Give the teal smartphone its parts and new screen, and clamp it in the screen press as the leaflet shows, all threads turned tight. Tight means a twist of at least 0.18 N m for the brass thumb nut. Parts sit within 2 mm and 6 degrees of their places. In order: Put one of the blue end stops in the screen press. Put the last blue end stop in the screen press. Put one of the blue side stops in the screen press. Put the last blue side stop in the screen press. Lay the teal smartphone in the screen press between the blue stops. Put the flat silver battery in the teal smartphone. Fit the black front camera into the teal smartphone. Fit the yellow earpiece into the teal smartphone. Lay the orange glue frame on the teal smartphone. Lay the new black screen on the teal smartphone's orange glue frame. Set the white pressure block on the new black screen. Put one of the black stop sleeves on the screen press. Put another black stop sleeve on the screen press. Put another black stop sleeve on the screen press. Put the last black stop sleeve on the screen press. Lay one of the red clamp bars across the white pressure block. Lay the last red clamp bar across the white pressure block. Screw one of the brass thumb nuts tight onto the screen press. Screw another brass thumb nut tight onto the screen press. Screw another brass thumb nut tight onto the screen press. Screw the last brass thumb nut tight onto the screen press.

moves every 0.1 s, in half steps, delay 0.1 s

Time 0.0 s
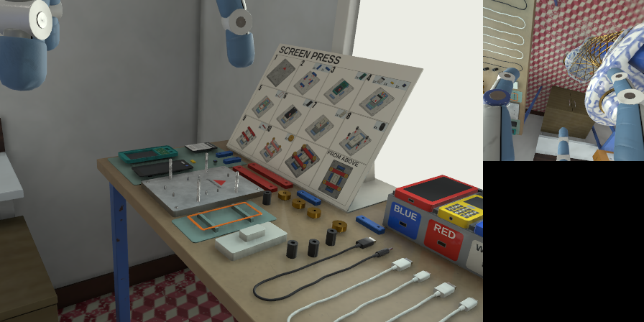C521 R484509316501600500406501466142t500418647i571541647m429541647e427444257

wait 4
B501499500
B506496500
B514489500
B524481500
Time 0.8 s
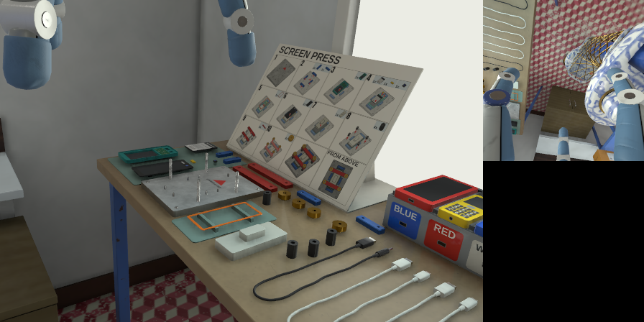C521 R484509317501600501406501466142t500418647i571541647m429541647e428444258

B532474500
B539469500
B544465501
B548462501
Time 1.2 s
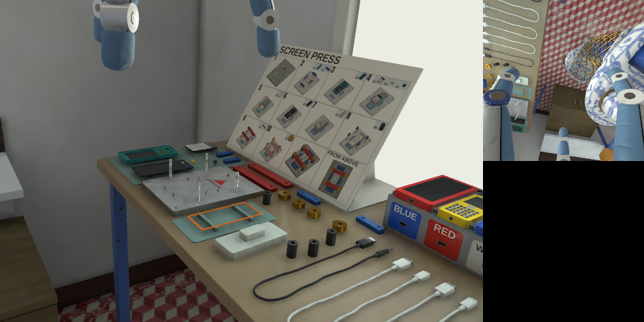C521 R490509335501600501406501466142t500418647i571541647m429541647e433444273

B549461500
B547462500
B544465500
B540469501
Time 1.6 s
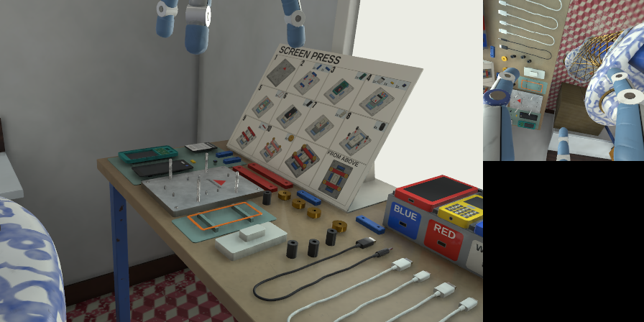C521 R498509361501600500406501466142t500418647i571541647m429541647e441444298

B533474500
B525480500
B516487500
hold
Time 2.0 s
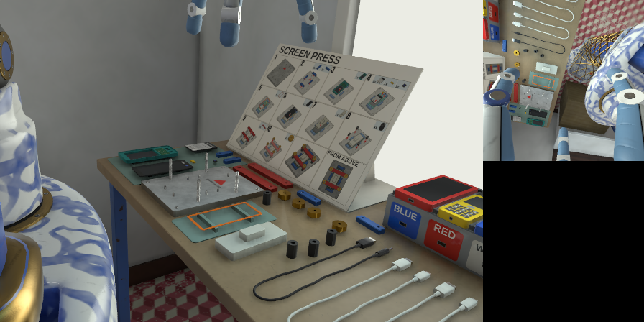C521 R504509377501600500406501466142t500418647i571541647m429541647e447444316

hold
hold
R507506504500502500500t500505500i495497500m505497500 B501499500
R516514512500504500500t500511500i491495500m509495500
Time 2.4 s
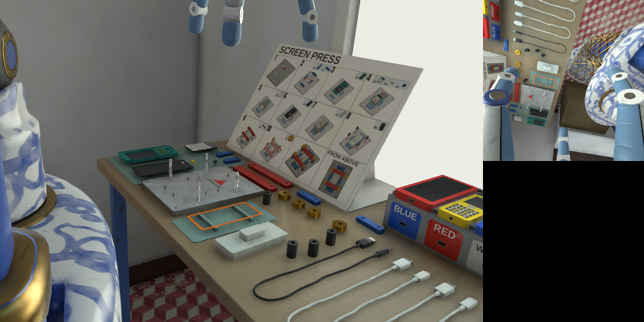C521 R504509377501600501406501466142t500418647i571541647m429541647e448444318

R529526520500510500500t500511500i490494500m510494500
R540538528500516500500t500509499i491495499m509495499
R549544531500524500500t500507500i491495500m509495500
R554546534501528498500t500505500i490494500m510494500
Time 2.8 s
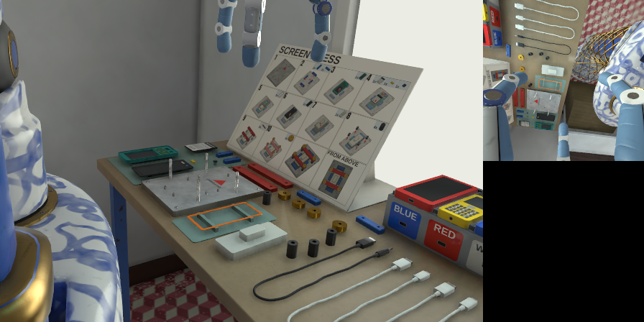C521 R511516382500600500403500475118t500432647i558533647m442533647e451442326

R554546534501532498500t500506500i490494500m510494500
R554548534501534498500t500507500i490494500m510494500
R555548536501538498500t500508500i490494500m510494500
R555548536501540498500t500508500i490494500m510494500
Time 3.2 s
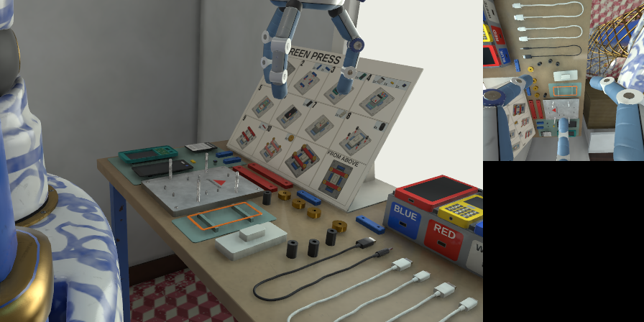C521 R523527389500600500400500498095t500440647i546526647m454526647e462441337

R554548534501542498500t500508500i490494500m510494500
R554548534499544498500t500508500i489494500m511494500
R555548536499544498500t500509500i489494500m511494500
R555548536501544498500t500511500i489494500m511494500
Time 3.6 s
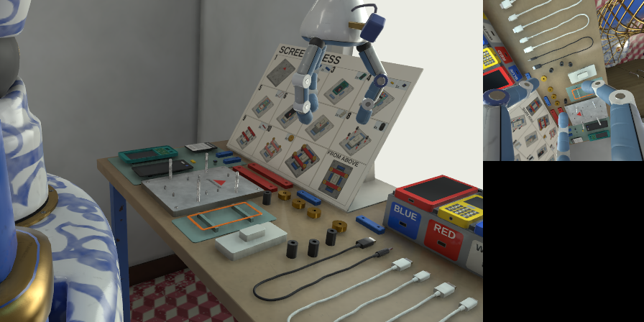C521 R534537396500600500404500529069t500450647i534519647m466519647e476448342

R554548534501544498500t500512500i489494500m511494500
R554548534502542499500t500512500i489494500m511494500
R554550534500542500500t500512500i495497500m505497500
R554550534499540498500t500513500i495497500m505497500e554554527
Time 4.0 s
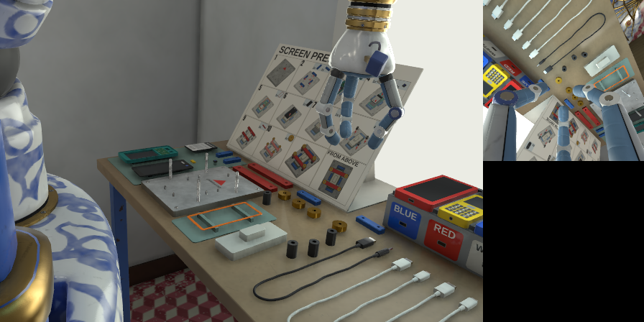C521 R546548404500600501418500558040t500465647i521512647m479512647e489456348

R552550534499536498500t500513500e556564518
R554548534501534498500t500506498i489494496m511494496e553566522
R554550534501532498500t500502500i499499500m501499500e547568523
R549552531501528498500t500502500e544568526
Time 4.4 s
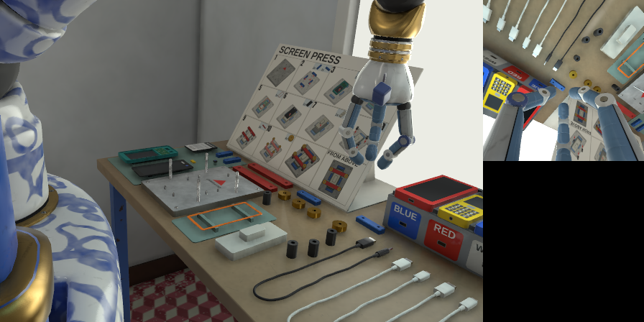C521 R557558411501600500436500577020t500478646i514508645m486508645e501469354

R541552525502520499500i504502501m496502501e532556528
R531550518500514500500e521544527
R519546513
R513544509
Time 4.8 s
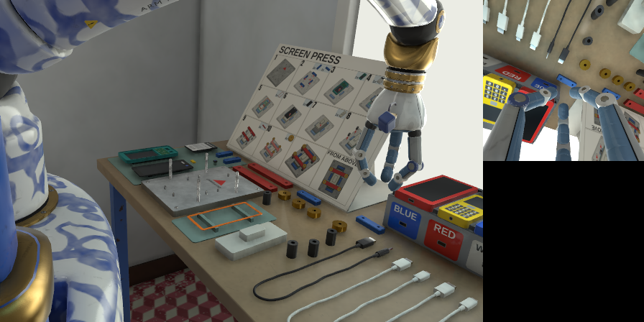C521 R565569416500600500447500585024t500480646i517510646m483510646e508482360

R510544505
R506546505
R501546502
R502548499m491502504
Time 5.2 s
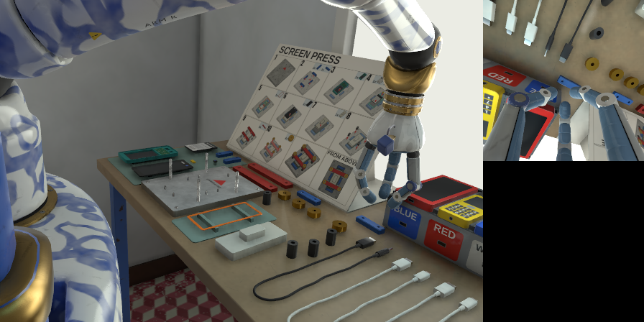C521 R566578417501600500447500585021t500480646i517510646m488510644e511488362

R502532499
R501520498m494498502
R502510499
Rm496496501
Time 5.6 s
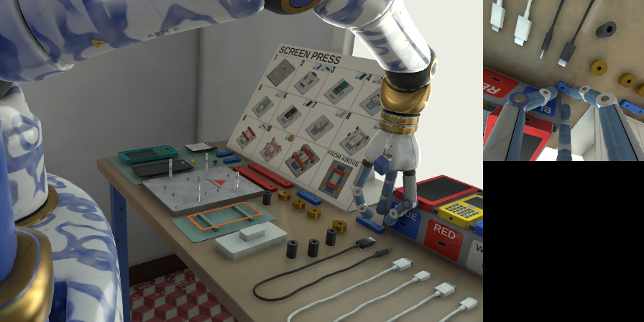C521 R566585417501600500447500585026t500480646i517510646m482513647e512492363

hold
Rm497495500
Rm498494500
hold
Rm498493499
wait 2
R498506492m499493499
R494512487498500499500m499492499
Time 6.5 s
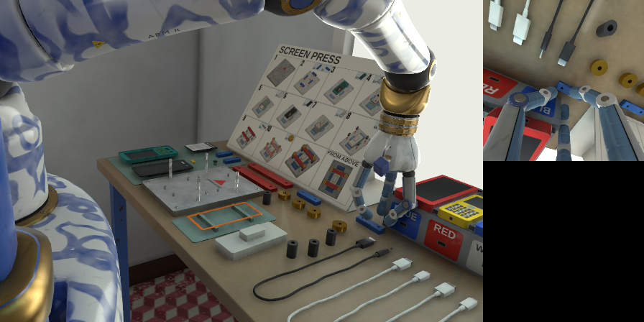C521 R566585417501600500447500585026t500480646i517510646m481512647e512492363

R495518489
R498520494
R500516500m500492498
R498510501
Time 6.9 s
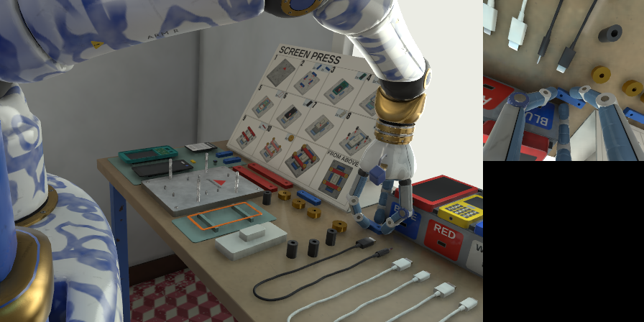C521 R565589416501600500446501584024t500480646i517510646m483510647e512493362

R500506500
Rm497495500
hold
Rm497496501
Rt500502501i499499501m500498501
Rt500504501i497498501m503499501
Rt500505500i496498500m504498500
R500504500t500507500i495497500m505497500
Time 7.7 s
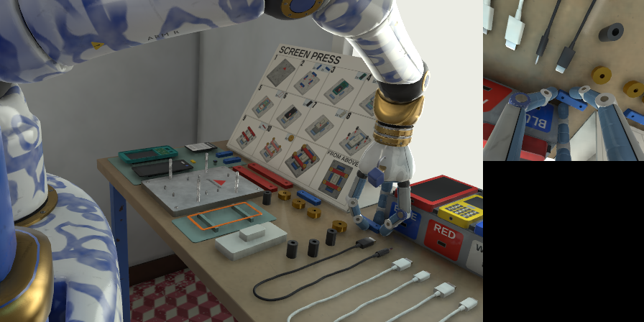C521 R565589416502600499447501585022t500481647i517510647m484509647e513493363

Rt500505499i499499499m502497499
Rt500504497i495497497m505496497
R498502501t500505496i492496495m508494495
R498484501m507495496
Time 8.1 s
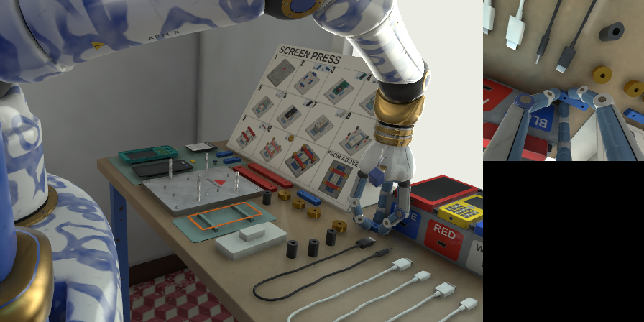C521 R565589416502600499447501585017t500485647i515508647m486509647e513493363

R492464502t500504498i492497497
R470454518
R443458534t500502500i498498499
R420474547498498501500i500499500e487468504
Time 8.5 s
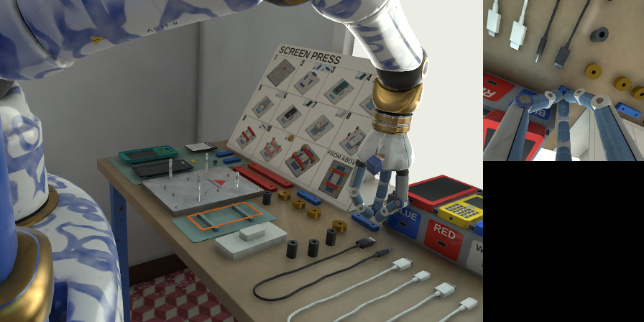C521 R563583418502600499447501585004t500489644i508505643m492505643e511489362

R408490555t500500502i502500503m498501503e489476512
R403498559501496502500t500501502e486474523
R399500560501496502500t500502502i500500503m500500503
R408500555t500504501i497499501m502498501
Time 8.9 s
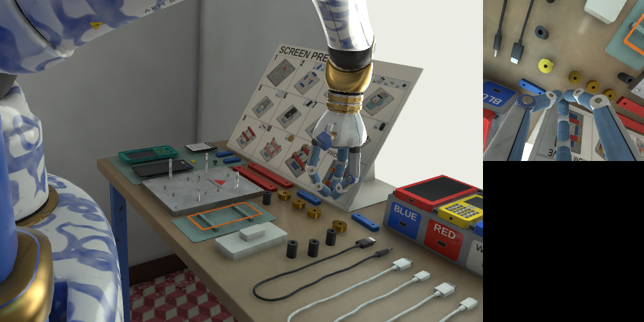C521 R544580429502600499446502584005t500490646i509505646m491506646e508482365

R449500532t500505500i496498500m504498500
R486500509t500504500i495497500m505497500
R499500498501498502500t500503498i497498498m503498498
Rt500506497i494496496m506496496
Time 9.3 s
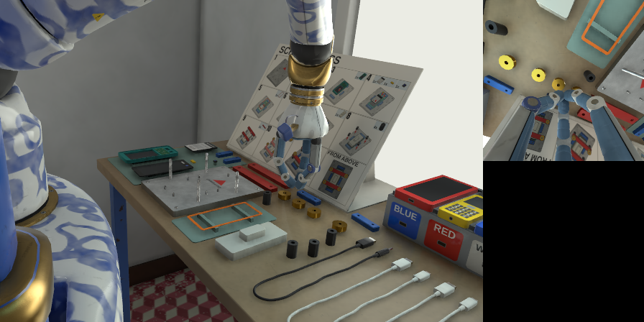C521 R532580436501600499445501583000t500493648i507504648m493505647e506479369

Ri493496496
R505494496t500505498i495497497m505497497
R514486491t500498499i501500499m499500499
R533486479500502500500t500489500i508504500m492504500
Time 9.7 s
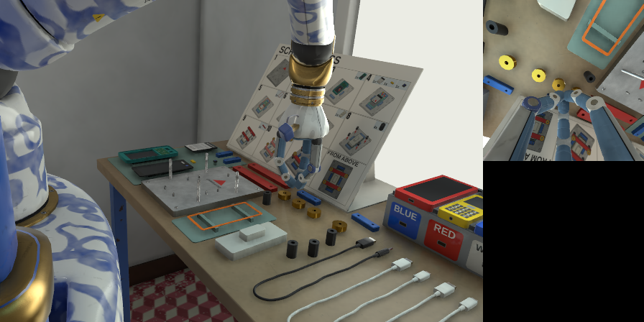C521 R532580436501600499444501583000t500494647i507504647m493504647e506479369

R564498462500504500500t500487500i510506500m490506500
R587510448500506500500i509505500
R594516444500508500500
R591514447500506500500
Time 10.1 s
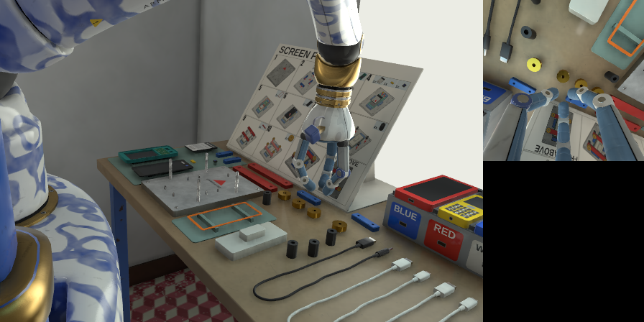C521 R544579429500600499446501584020t500481647i515509647m485509646e508482364

R585514449499506498500m499500500
R565518459
R537522478
R516520491
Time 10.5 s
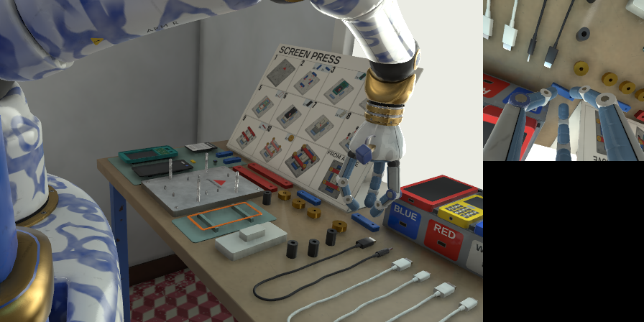C521 R562582418500600499450501586024t500480647i517510646m483510647e512490361

hold
R500502500
hold
hold
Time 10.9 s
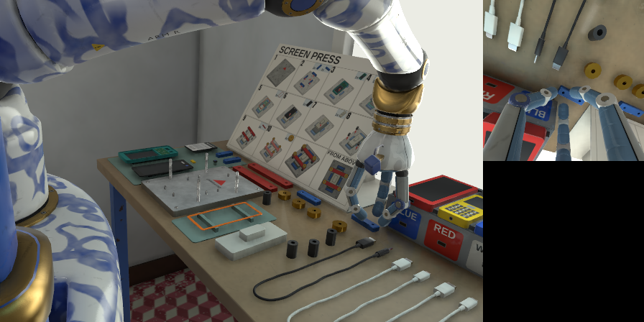C521 R564585417501600499450502586024t500480647i517510646m483510647e512492361

hold
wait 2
R500510500
R500520500502502499500
R500522500
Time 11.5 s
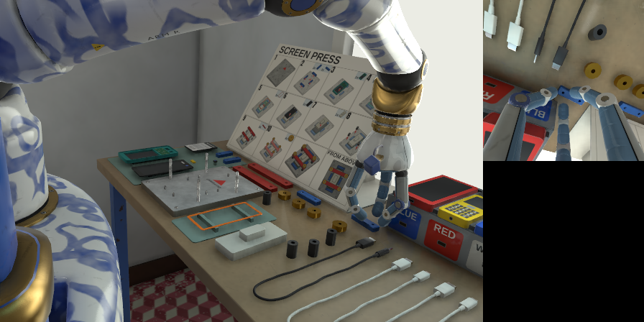C521 R564586417501600499450502586024t500480647i517510646m483510647e512493361

R499518498
R499510498
R500504500
Rt500499500
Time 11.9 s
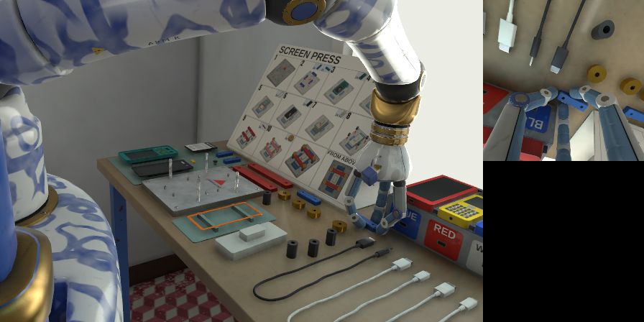C521 R564589417501600499450501587024t500480647i517510646m483510646e513494361

hold
R500504500501500502500t500503500i498499500m502499500
Rt500505500i496498500m504498500
hold
Rt500505500i496498500m504497500
Rt500501500i499500500m501500500
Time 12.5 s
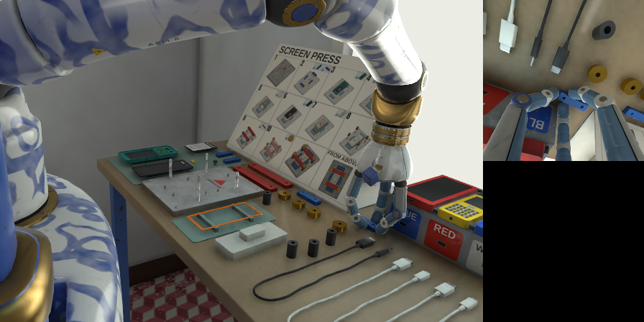C521 R564589417501600500451501587018t500483647i515509647m485509647e513495361

Rt500504498i495497498m505497498
R498502501t500506497i493496496m507496496
R496486501
R491466505i493496497m508496497
R470454518
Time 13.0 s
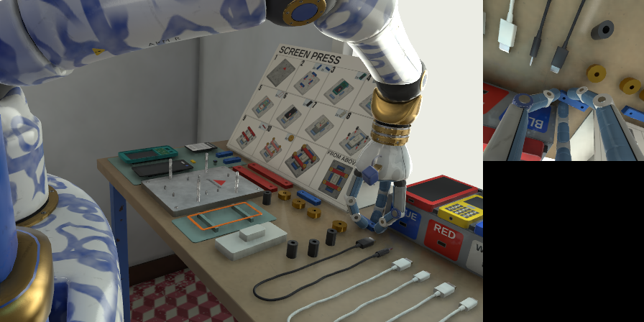C521 R564588417501600500450501587015t500485646i514508646m486508646e513494361

R447456533500498500500
R424474546498496501500e481452518
R410490555498496501500
R403498559500496500500
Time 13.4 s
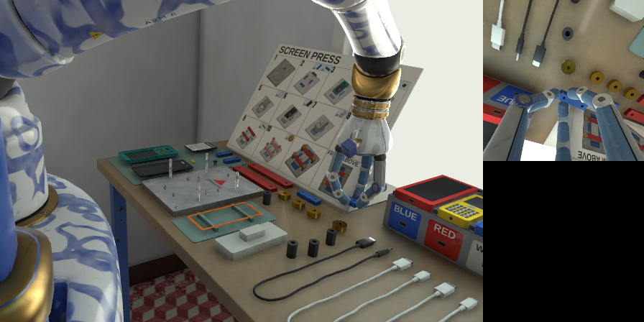C521 R553580423501600500449501586015t500485646i514507646m487507647e510485362

R403500559500494500500t500503499i496498498
R401500560501494502500
R403498559501494502500t500500503i500501503m500500503
R402498557501494502500t500500502
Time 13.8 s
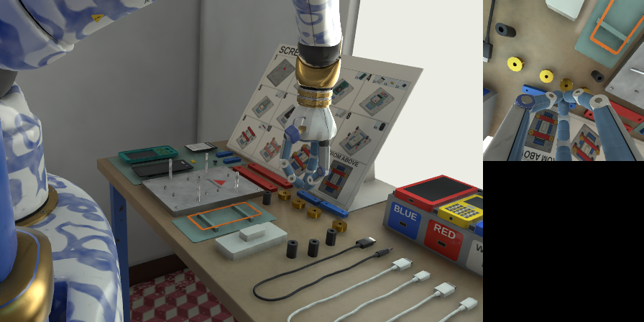C521 R532580436501600500446501584002t500491644i508504644m493504644e506479369

R405498558500494500500t500502501i499500502m501499502
R410500555t500505500i497498500m504498500
R433500539501498502500i496497500
R470500518501498502500t500501499i498498499m503498498
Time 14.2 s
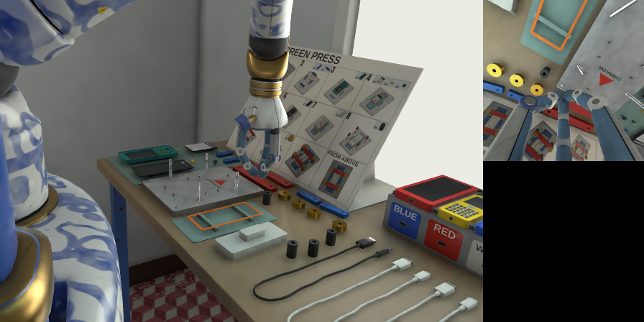C521 R512580449502600500443501582001t500492647i508505647m493504647e502476379

Rt500504498i494496497m507496497
Rt500505498
R500500500500500500500t500504498i495497497m506497497
Rt500498499i500500498m500500498
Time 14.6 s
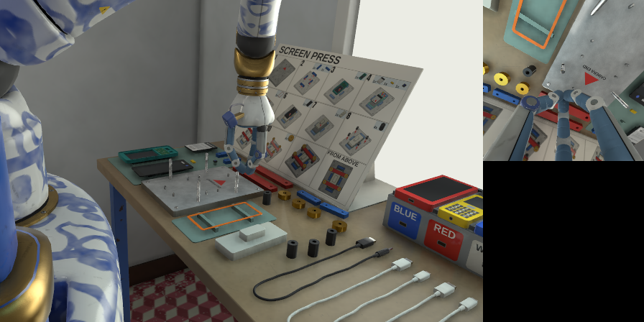C521 R508580451501600500442501582000t500493647i507504647m494504648e501476381

Rt500491499i507504499m492504498
Rt500488500i510506500m489506499
hold
hold
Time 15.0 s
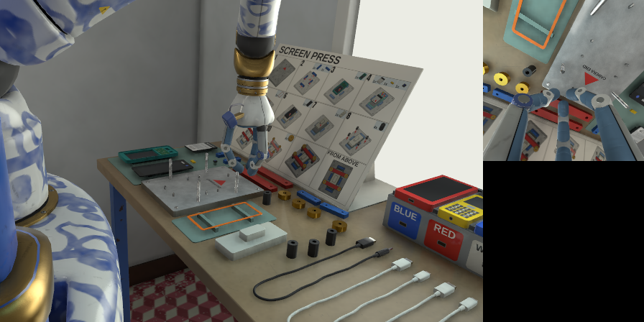C521 R508580451501600500442501582016t500483646i514508646m487508646e501476381

hold
Ri501501500
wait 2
R506488500500512500500
R514480498500528500500
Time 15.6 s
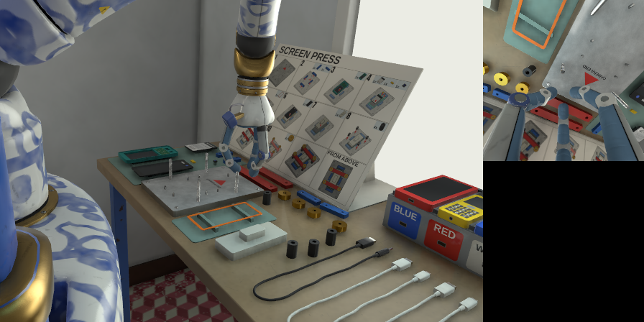C521 R508580451501600500442501582024t500480647i517510647m483510646e501476381

R524488497500554500500
R532500496500576500500
R530504497500586500500e501504502
R528504496500588500500e508510498
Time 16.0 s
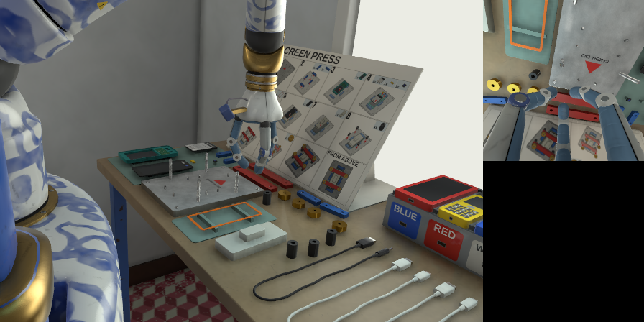C521 R513578450501600499476501597024t500480647i517510647m483510646e500474381

R525504494500588500500e511514495
R524504497500590500500e508510498
R522504497499590498500e507510496
R522502497499590498500e506508498
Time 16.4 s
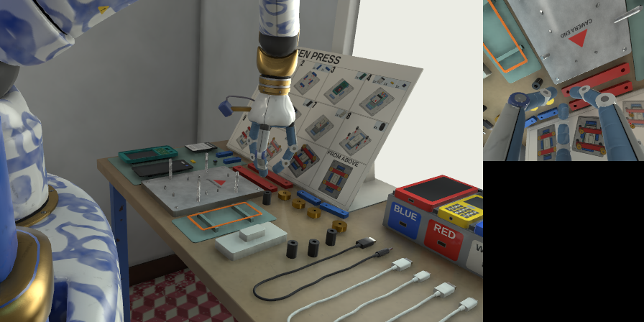C521 R518579449500600499541501591024t500480647i517510647m483510646e502476380

R522504497500588500500e507512496
R522504497500588500500e510514493
R522504495499590498500e508512493
R524502497499590498500e506510494
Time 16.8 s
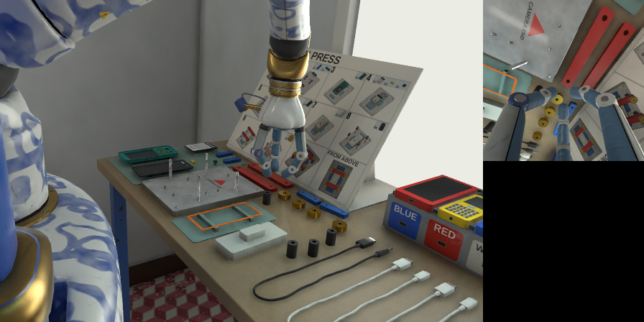C521 R523580449500600499589501546024t500480647i517510647m483510646e504479380

R522504497502590499500e505508496
R524504497502590499500e507510496
R524504497499588498500e508514498
R526504496499588498500e505510503
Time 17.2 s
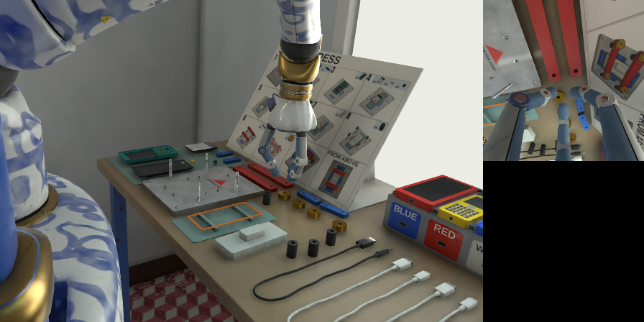C521 R528581448500600500598500480024t500480647i517510647m483510646e505481379

R530506495500588500500e506514500
R532510494500582500500e507516502
R524516497500554500500
R515520500499524498500
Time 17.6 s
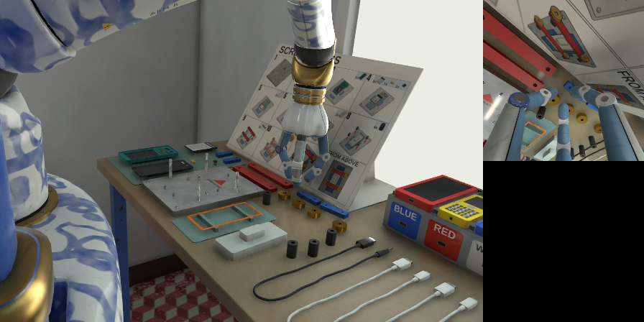C521 R535582447500600500567500426024t500480647i517510647m483510646e506484379

R506514500499508498500
hold
R499500498
hold
